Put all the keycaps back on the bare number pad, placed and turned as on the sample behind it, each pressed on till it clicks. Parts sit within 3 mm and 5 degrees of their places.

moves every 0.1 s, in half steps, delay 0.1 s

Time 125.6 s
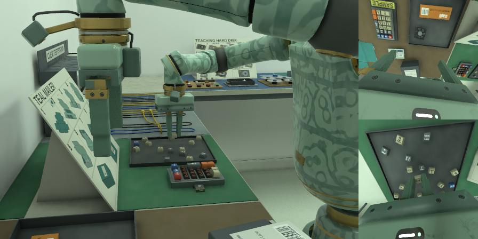C515 R497587517499600500403499476017e535535578 L475538369500600500496500600110e544497353

R564488388498508499500
R564494388498508499500
R560500398498506499500
R552506410498506499500
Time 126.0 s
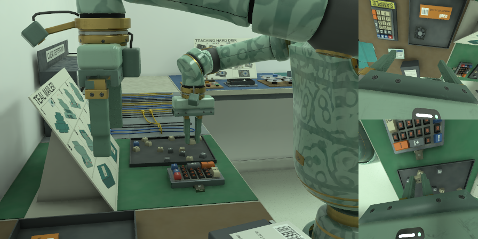C515 R510584493500600500402500481017e524533563 L475538369500600500496500600110e544497353

R542510425499506502500
R533512441499506502500
R524512460
R516512476498502499500e500518476
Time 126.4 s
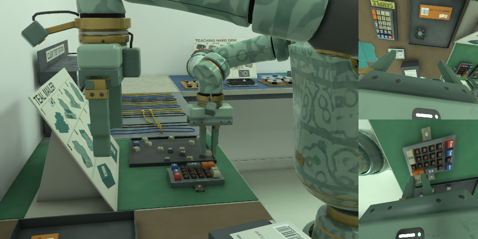C515 R519586476500600500401500485017e519533548 L475538369500600500496500600110e544497353

R508510488
R502508494
R503504497
R503502500
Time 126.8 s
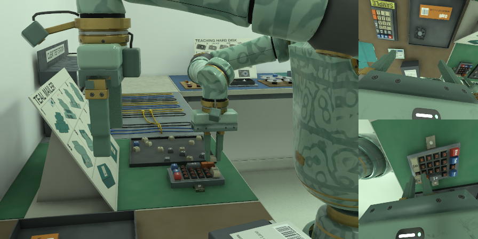C515 R521588473500600500401500486017e519536545 L475538369500600500496500600110e544497353

hold
hold
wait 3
R500508500
R500516500500502500500
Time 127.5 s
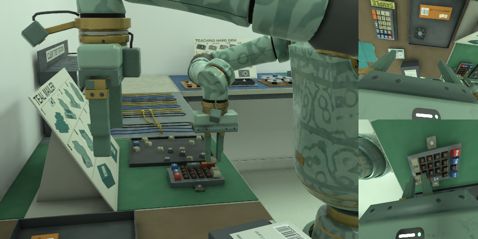C515 R522589473500600500401500486017e519536545 L475538369500600500496500600110e544497353

R501518498
R501514498
R502508501
R502504501
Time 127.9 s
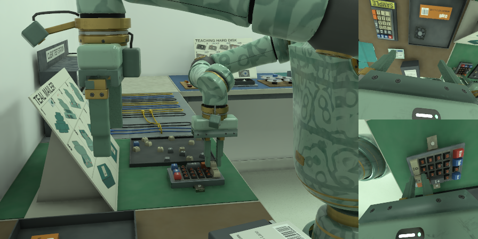C515 R522592472500600500401500487017e520539545 L475538369500600500496500600110e544497353

hold
hold
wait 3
R500498500500500500510
R500498500500500500503
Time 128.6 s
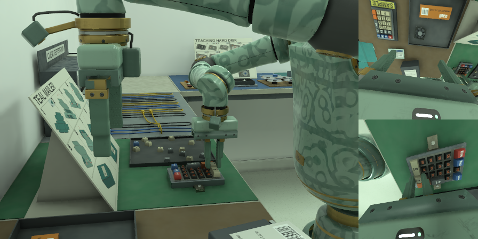C515 R522593473500600500401500487017e520539545 L475538369500600500496500600110e544497353

R502494501
R502488501
R500486503
hold
